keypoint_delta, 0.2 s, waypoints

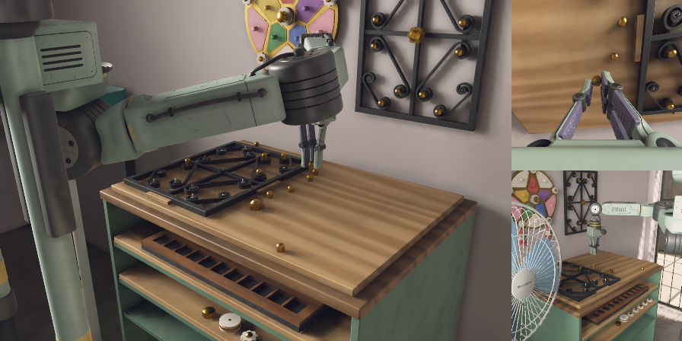R 126 380 1058, 1 100 0, -64 0 77, 14. Base. Camera 477, -1 36 93, 100 2 0

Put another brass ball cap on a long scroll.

R445499514495500504502500496
